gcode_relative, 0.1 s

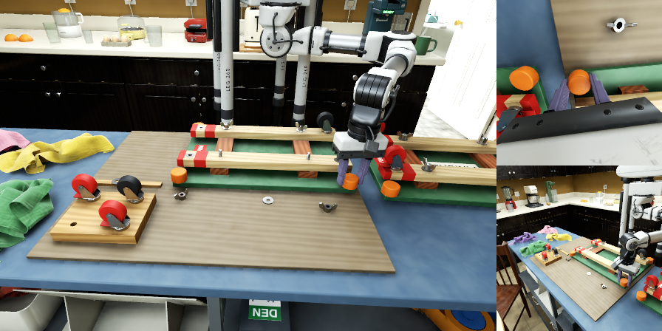R 709 59 846, 0 -1 -100, -12 -99 1, 39. Base. Camera 1240 -329 1263, -82 19 -54, 22 98 2

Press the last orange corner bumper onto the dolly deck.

G91 G1 X0.0 Y0.0 Z0.0 A0.0 B0.0 C0.0 S54.6
